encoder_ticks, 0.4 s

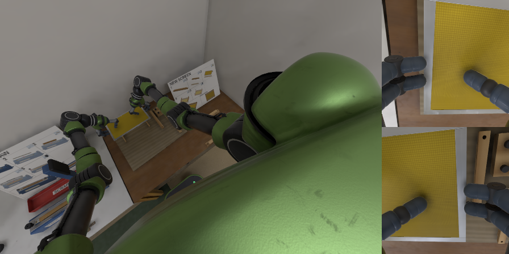R joints -6 44 46 44 -88 92, 704 -79 939, 0 8 -100, 5 -100 -8, 40, tips 0 -29 130, 12 28 130, -12 28 130. L joints 2 38 56 45 -91 94, 693 140 940, 0 -9 -100, 6 -99 9, 40, tips 0 29 129, 12 -29 131, -12 -29 131. Torso joints 701. Base. Head -37 62. Camera 87 -53 1689, 37 -27 -89, -60 -80 0
1983,2543,2574,2551,1051,3092,40,0,-29,130,12,28,130,-12,28,130,2068,2481,2679,2565,1008,3113,40,0,29,129,12,-29,131,-12,-29,131,701,0,0,2048,1628,2753

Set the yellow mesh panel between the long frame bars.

2012,2574,2500,2548,1001,2979,26,0,-29,130,12,17,126,-12,17,127,2018,2391,2816,2552,1070,3238,25,0,29,129,12,-18,127,-12,-17,126,701,0,0,2048,1628,2753
